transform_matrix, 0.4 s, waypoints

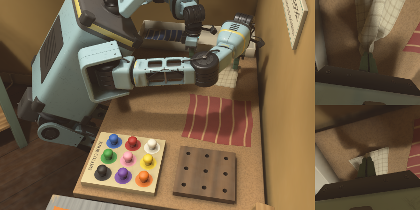R 636 -174 862, 1 1 -100, -44 -90 -1, 2. L 464 -86 879, 0 -1 -100, -46 -89 1, 2. Base. Camera -13 -1232 1730, 20 71 -67, 96 -28 -1
right matrix: 0.899 -0.439 0.005 0.636 -0.439 -0.899 0.009 -0.174 0.001 -0.010 -1.000 0.862; gripper: 0.002
left matrix: 0.889 -0.457 0.004 0.464 -0.457 -0.889 -0.010 -0.086 0.008 0.007 -1.000 0.879; gripper: 0.002
base: 0.000 0.000 0.000

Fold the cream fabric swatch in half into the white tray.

right matrix: 0.899 -0.438 0.004 0.641 -0.438 -0.899 0.008 -0.178 0.001 -0.009 -1.000 0.896; gripper: 0.005
left matrix: 0.889 -0.457 0.004 0.470 -0.457 -0.889 -0.010 -0.091 0.008 0.007 -1.000 0.907; gripper: 0.000
